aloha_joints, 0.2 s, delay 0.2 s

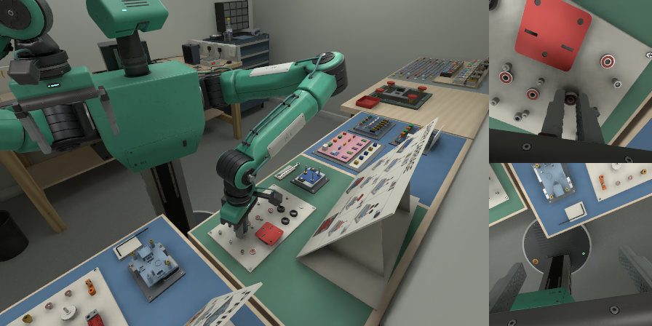R joints 125 46 -79 122 -49 106 -96, 363 -178 341, 0 0 -100, 0 -100 0, 110. L joints 106 28 -113 112 98 -70 110, 505 82 28, 0 0 -100, 50 -87 0, 14. Torso joints 556. Camera 891 -115 556, -71 40 -58, 52 85 -5
[1.855, 0.493, -1.981, 1.958, 1.709, -1.225, 1.915, 0.13, 2.190, 0.810, -1.384, 2.121, -0.850, 1.847, -1.683, 1.00, 0.556]

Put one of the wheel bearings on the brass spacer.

[1.915, 0.554, -1.950, 1.996, 1.765, -1.276, 1.884, 0.00, 2.190, 0.809, -1.384, 2.121, -0.849, 1.846, -1.682, 1.00, 0.556]
